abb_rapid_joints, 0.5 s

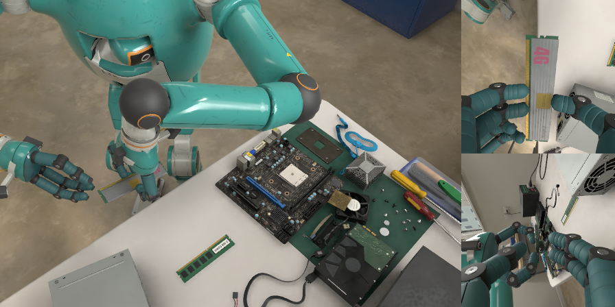R joints 100 68 -72 109 -42 18 -55, 534 33 190, 17 94 -30, -5 -30 -95, 26, tips 0 -22 146, 12 21 147, -12 21 147. L joints 97 58 -41 102 -84 101 109, 505 115 168, -4 -25 -97, 73 65 -20, 24, tips 0 23 130, 12 -18 131, -12 -18 130. Torso joints 353. Camera 930 337 835, -61 -5 -79, -9 100 0
T_ROB_R: MoveAbsJ [99.7,67.5,-72.1,109.4,-42.2,18.1,-54.9], vmax, fine, tool0;
T_ROB_R: g_MoveTo 25.7;
T_ROB_R: Set_thumb [0.0,-22.2,145.6];
T_ROB_R: Set_index [11.5,20.7,146.6];
T_ROB_R: Set_middle [-11.5,20.7,146.6];
T_ROB_L: MoveAbsJ [96.7,57.6,-40.6,102.4,-83.8,101.2,109.1], vmax, fine, tool0;
T_ROB_L: g_MoveTo 23.6;
T_ROB_L: Set_thumb [0.0,22.7,129.6];
T_ROB_L: Set_index [11.5,-18.3,130.8];
T_ROB_L: Set_middle [-11.5,-17.7,130.4];
Set_torso [352.8];

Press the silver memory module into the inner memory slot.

T_ROB_R: MoveAbsJ [101.6,62.2,-74.9,106.9,-44.4,15.1,-53.6], vmax, fine, tool0;
T_ROB_R: g_MoveTo 25.8;
T_ROB_R: Set_thumb [0.0,-22.1,145.8];
T_ROB_R: Set_index [11.5,20.7,146.5];
T_ROB_R: Set_middle [-11.5,20.7,146.5];
T_ROB_L: g_MoveTo 9.0;
T_ROB_L: Set_thumb [0.0,19.7,128.4];
T_ROB_L: Set_index [11.5,-16.3,130.2];
T_ROB_L: Set_middle [-11.5,-14.8,128.6];
